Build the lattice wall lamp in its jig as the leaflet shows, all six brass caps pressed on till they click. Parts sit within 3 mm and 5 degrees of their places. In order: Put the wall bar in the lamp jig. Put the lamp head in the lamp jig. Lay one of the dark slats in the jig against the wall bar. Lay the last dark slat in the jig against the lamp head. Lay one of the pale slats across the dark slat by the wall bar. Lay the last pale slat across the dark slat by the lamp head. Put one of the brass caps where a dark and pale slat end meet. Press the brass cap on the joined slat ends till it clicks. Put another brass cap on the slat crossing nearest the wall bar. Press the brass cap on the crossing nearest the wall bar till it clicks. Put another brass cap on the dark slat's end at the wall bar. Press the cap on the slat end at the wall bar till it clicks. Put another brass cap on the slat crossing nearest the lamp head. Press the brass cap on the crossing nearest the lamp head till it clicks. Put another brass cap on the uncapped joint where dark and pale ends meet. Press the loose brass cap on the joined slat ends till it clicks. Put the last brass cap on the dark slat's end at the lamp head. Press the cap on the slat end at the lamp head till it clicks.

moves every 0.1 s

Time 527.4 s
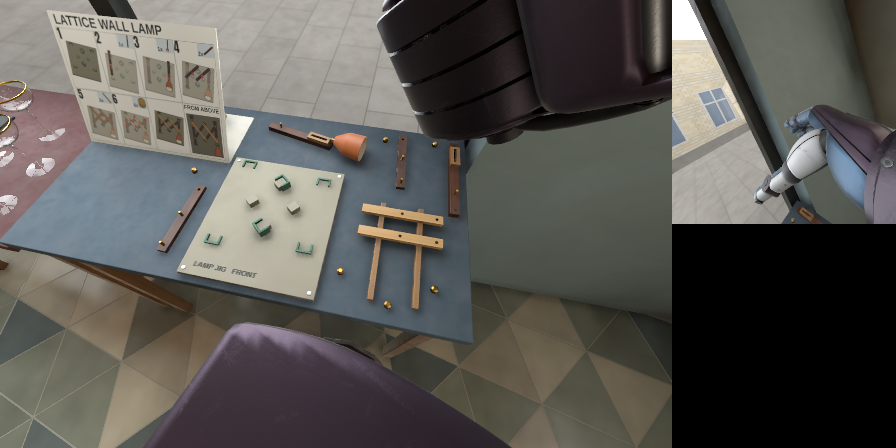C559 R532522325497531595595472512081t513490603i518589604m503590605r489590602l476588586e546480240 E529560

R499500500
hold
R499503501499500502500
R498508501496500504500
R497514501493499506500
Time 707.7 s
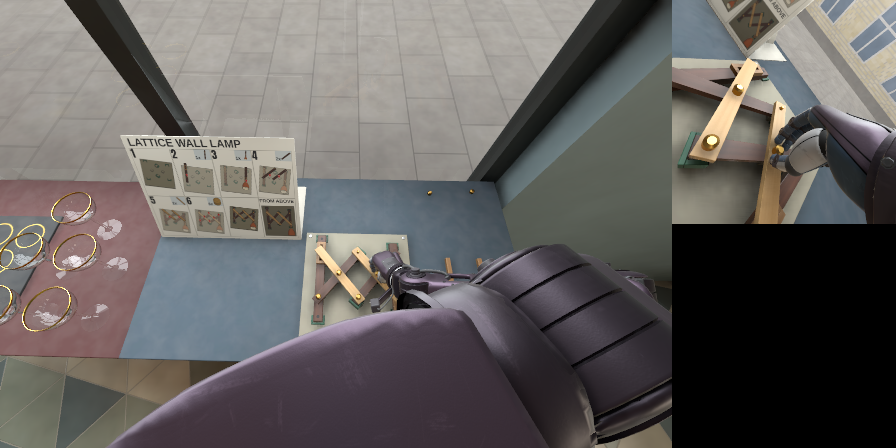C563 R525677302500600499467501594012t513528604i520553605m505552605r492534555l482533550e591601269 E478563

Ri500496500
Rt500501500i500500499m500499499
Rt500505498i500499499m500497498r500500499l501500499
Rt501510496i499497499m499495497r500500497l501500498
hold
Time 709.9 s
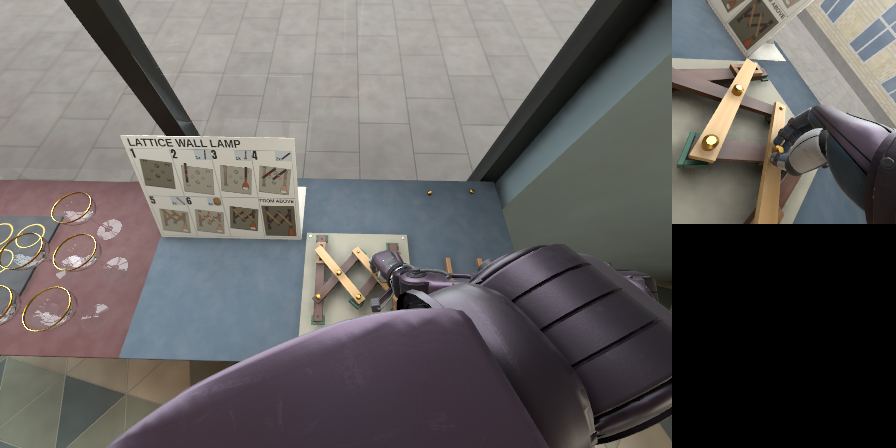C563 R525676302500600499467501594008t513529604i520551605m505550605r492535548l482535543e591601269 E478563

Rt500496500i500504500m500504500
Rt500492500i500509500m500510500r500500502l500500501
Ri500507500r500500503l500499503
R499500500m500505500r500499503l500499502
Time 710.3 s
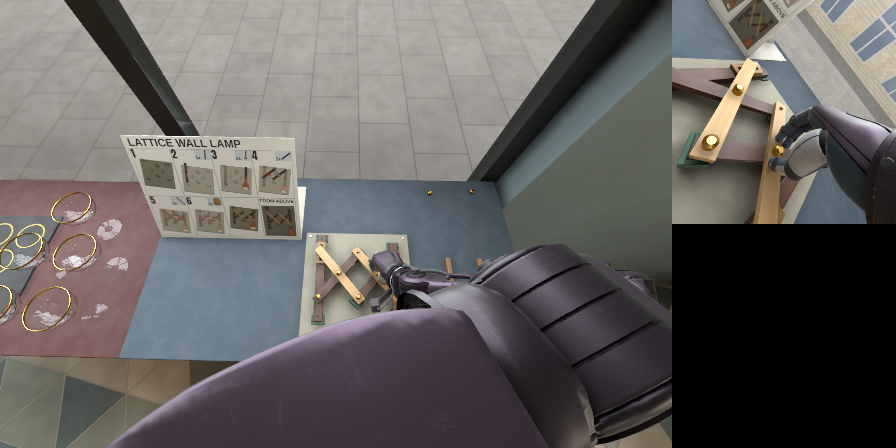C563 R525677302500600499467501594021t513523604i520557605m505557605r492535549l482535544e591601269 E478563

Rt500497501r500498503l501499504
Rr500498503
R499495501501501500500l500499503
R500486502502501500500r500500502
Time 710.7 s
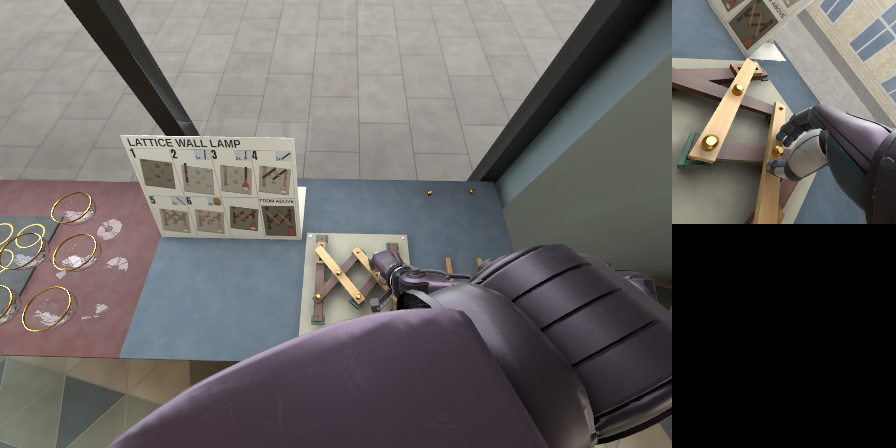C563 R525676302500600500467500595028t513519605i520559605m505560605r492533553l482533548e591601269 E478563

R507479510505502500500l500500501
R517477525511503501500l501500501
R526480538515505500500r500501501
R530485544517506499500
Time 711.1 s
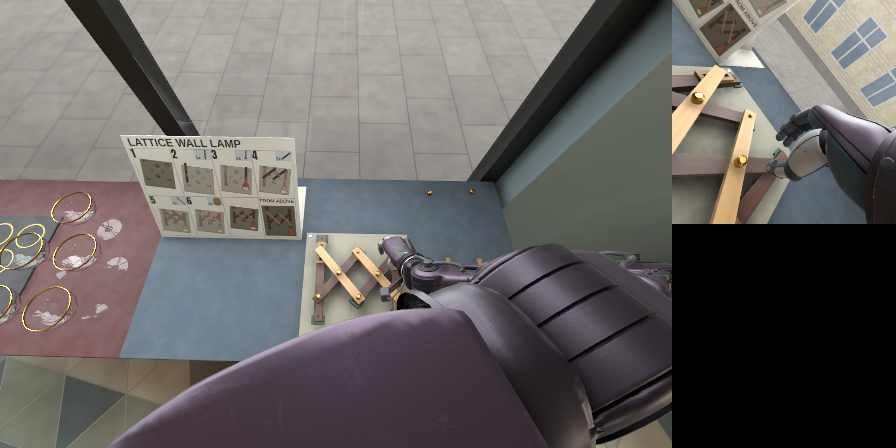C563 R531667312500599513472487595028t513519605i520559605m505560605r492533555l482533550e596594271 E478563

R532489547516507498500e506487508
R532490548514508497500
R533490550509508497500
R533490550504508499500
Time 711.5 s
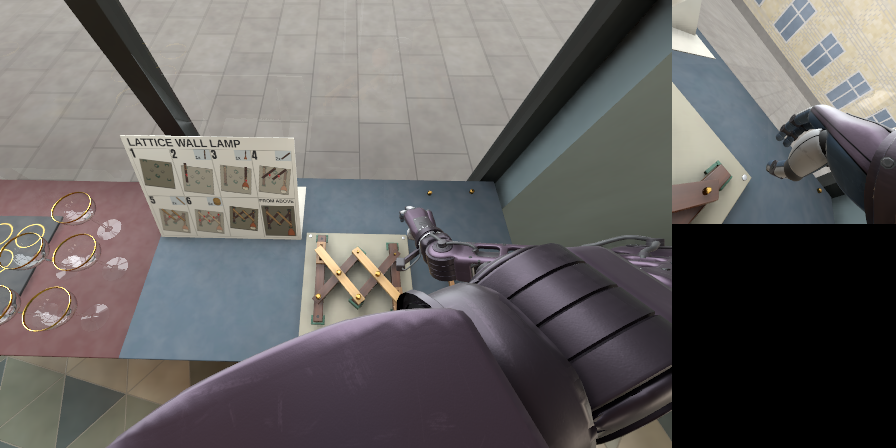C563 R545663332505595531481470593028t513519605i520559605m505560605r492534555l483533550e598589274 E478563

R533489550498508500500
R533489551493508502500
R533489552488508503500
R533489551485507504500
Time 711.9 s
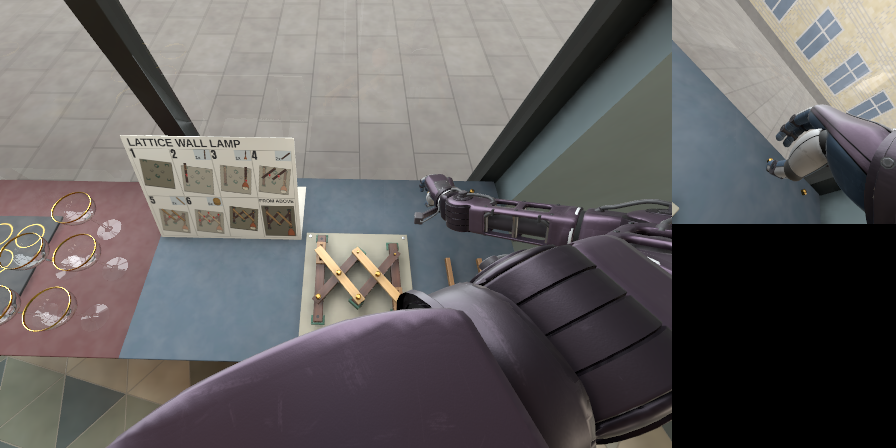C563 R559659353506597522493479597028t513519605i520559605m505560605r492534555l483533550e598581283 E478563

R530489547485506504500
R526490541487505504500
R519492531490504504500
R512494521494502503500
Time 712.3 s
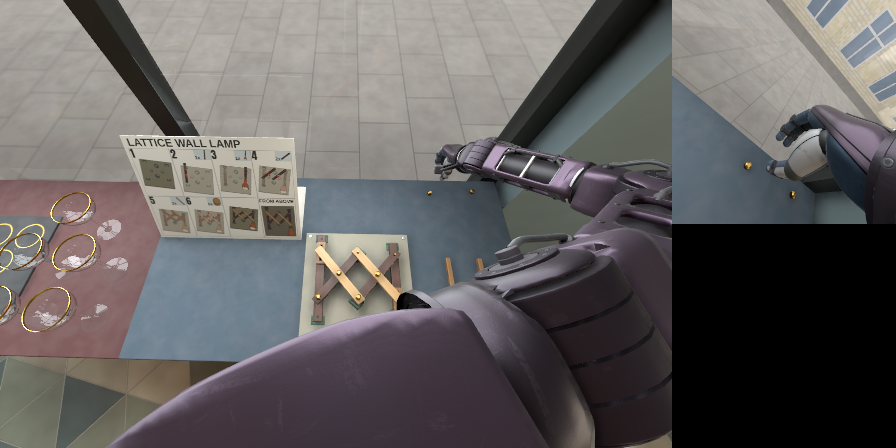C563 R571655370501600503500497600028t513519605i520559605m505560605r492534555l483533550e594577293 E478563

R507496511497501501500
R502498504
R500499500
hold
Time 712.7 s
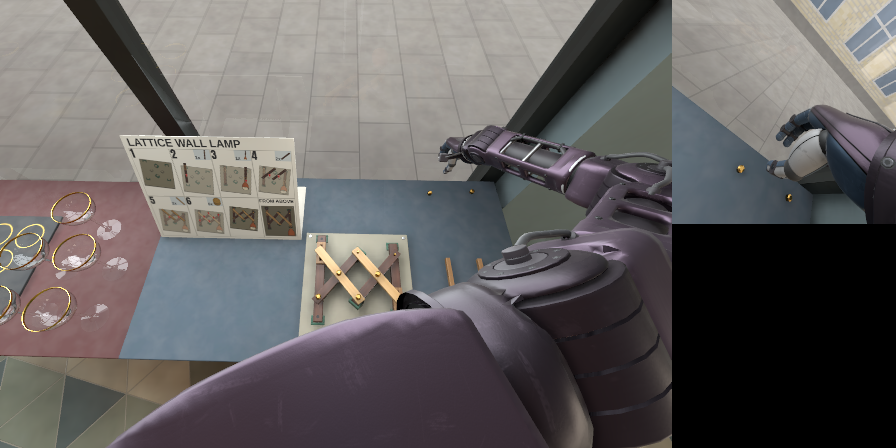C563 R573654373500600500501500600028t513519605i520559605m505560605r492534555l483533550e593578295 E478563

hold
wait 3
R499500498
hold
R499499499
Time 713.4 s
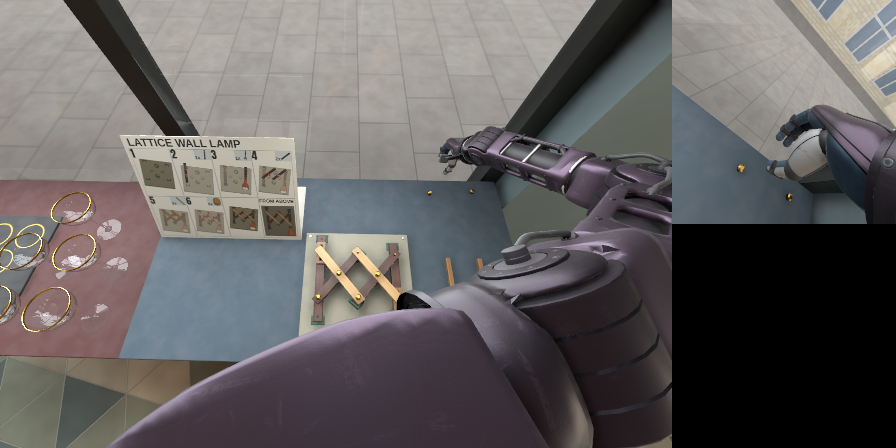C563 R573655373500600500501500600028t513519605i520559605m505560605r492534555l483533550e593578295 E478563

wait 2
R499500499
R499504499e500503501
R499511499e500510501
R499519499e499519501
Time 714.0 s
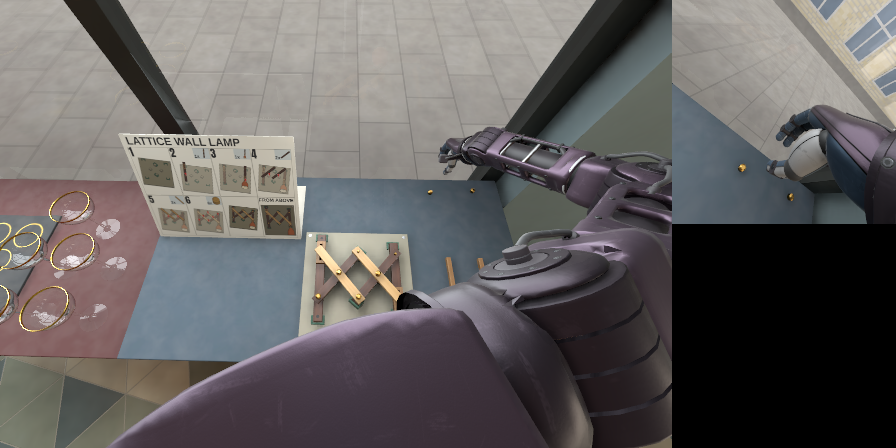C563 R573655373500600500501500600028t513519605i520559605m505560605r492534555l483533550e593577295 E478563

R499525500e498524501
R499527500e498526501
R499524499e499525500
R499520499e500521500
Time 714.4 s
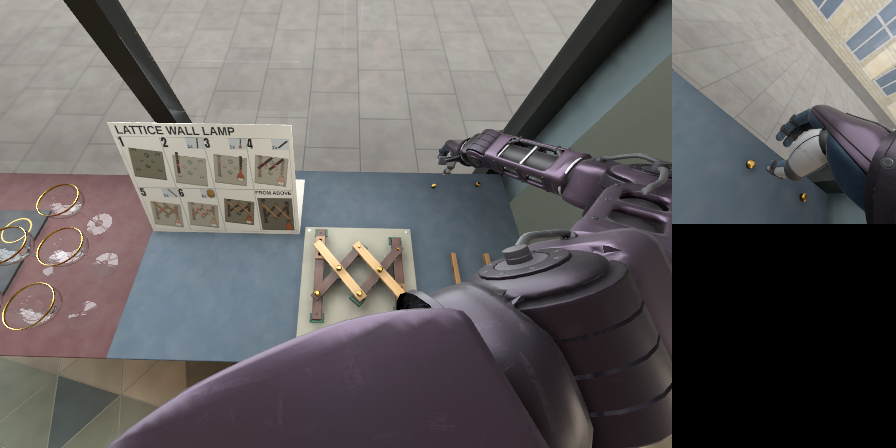C563 R573657373500600500501500600028t513519605i520559605m505560605r492534555l483533550e593580295 E478563

R499519499e500520500
R499519499e500520500
R499518499e500520500
R499514499e501516500
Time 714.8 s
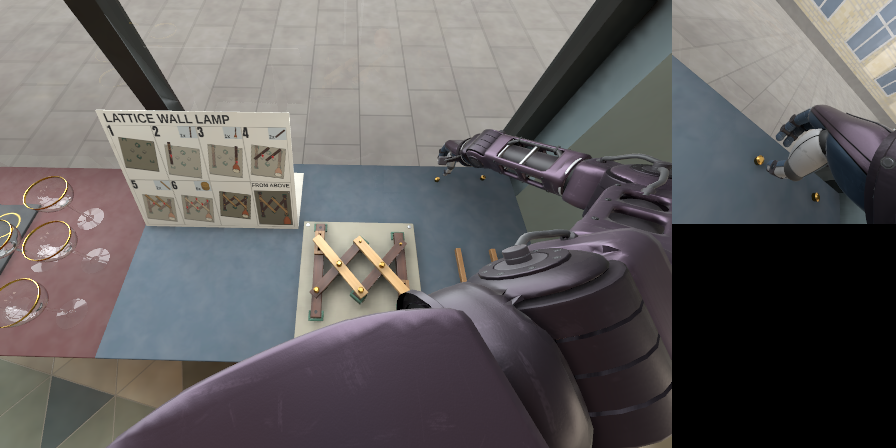C563 R573656373500600500501500600028t513519605i520559605m505560605r492534555l483533550e593579295 E478563

Re502510500
hold
hold
hold
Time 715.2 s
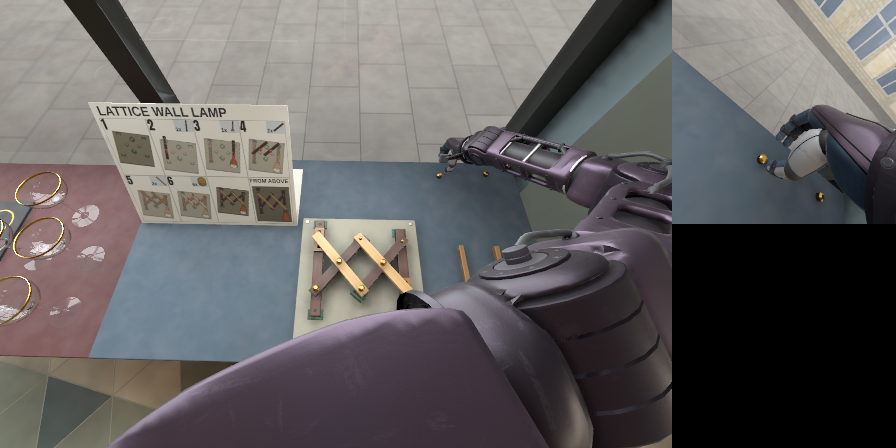C563 R573654373500600500501500600028t513519605i520559605m505560605r492534555l483533550e593577295 E478563

hold
R500508500
R500516500
R499521499499501500500
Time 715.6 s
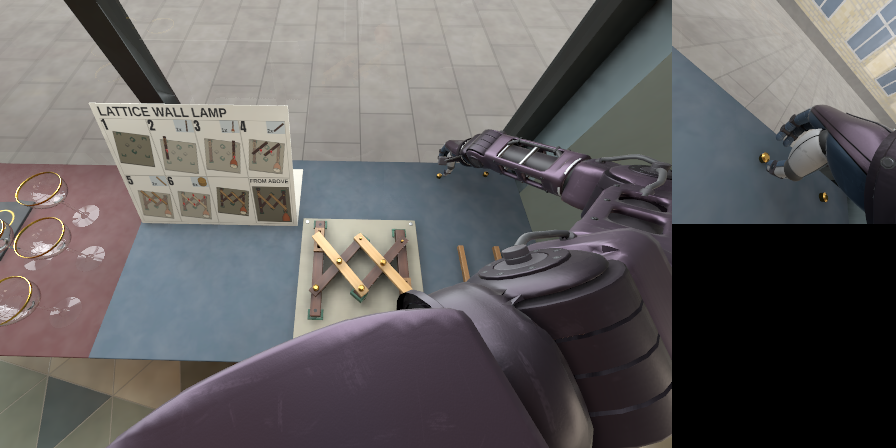C563 R573658373500600500501500600028t513519605i520559605m505560605r492534555l483533550e592580295 E478563

R500522499
R499518500500500500500
R499512500
R499505499
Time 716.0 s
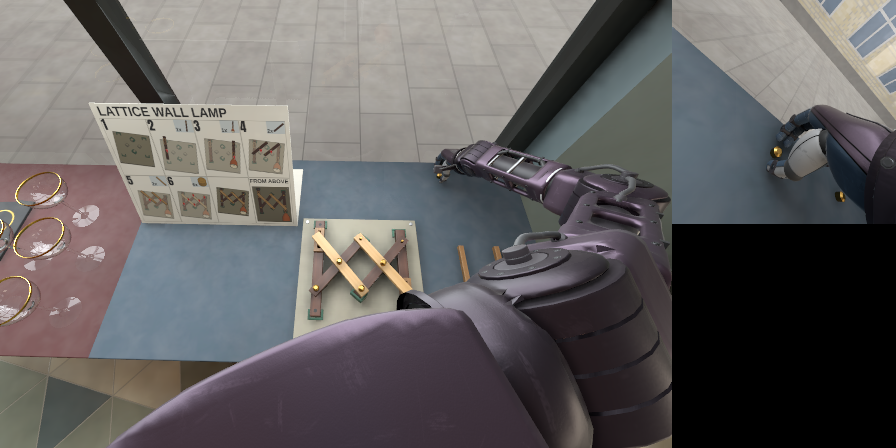C563 R573665373500600499502501600028t513519605i520559605m505560605r492534555l483533550e589585296 E478563

R499502499
hold
hold
Rt500507500i500496501m500494500
